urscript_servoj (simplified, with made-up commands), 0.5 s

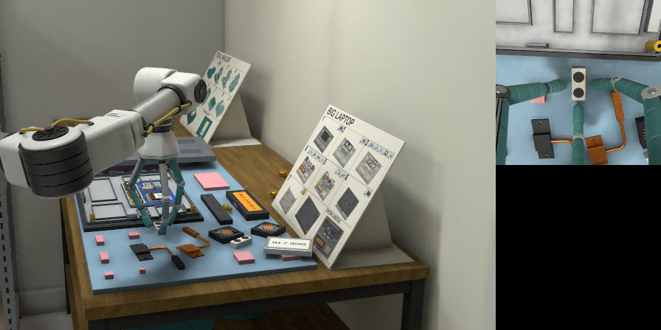R joints 107 61 -81 107 -86 101 -104, 528 -253 34, 0 0 -100, 87 -49 0, 35, tips 0 -24 199, 21 12 200, -20 12 200. Torso joints 163. Base. Camera 255 -1649 553, 31 91 -27, 95 -32 1
servoj([1.8752, 1.0733, -1.4086, 1.8757, -1.4980, 1.7565, -1.8229])
rq_move(205)
set_thumb([0.000, -0.024, 0.199])
set_index([0.021, 0.012, 0.200])
set_middle([-0.020, 0.012, 0.200])
set_torso([0.163])
set_base([0.000, 0.000, 0.0000])

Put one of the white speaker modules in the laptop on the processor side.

servoj([1.8620, 1.0764, -1.4121, 1.8799, -1.5085, 1.7431, -1.8236])
rq_move(247)
set_thumb([0.000, -0.017, 0.200])
set_index([0.011, 0.006, 0.200])
set_middle([-0.013, 0.008, 0.200])
